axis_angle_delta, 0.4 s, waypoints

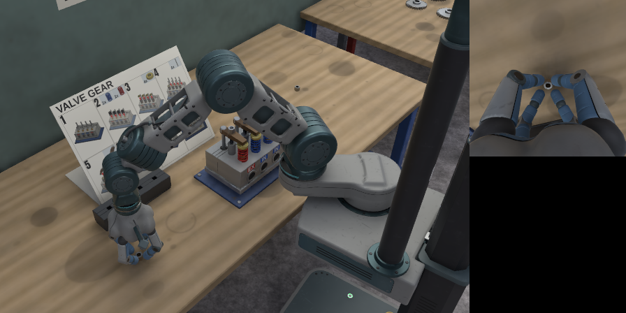R 454 412 27, 0 0 -100, 96 28 0, 25, tips 0 -22 157, 22 0 157, 0 22 157, -22 0 157. Base. Camera -172 883 996, 43 -61 -67, -82 -58 -1

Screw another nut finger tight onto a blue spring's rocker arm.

position: 0.0 0.0 -1.1; rotation: 0.80 -0.58 -0.16 0.2; gripper: 2.5; thumb: 0.0 0.0 0.0; index: 0.0 0.0 0.0; middle: 0.0 0.0 0.0; ring: 0.1 0.0 0.0
base: 0.0 0.0 0.0
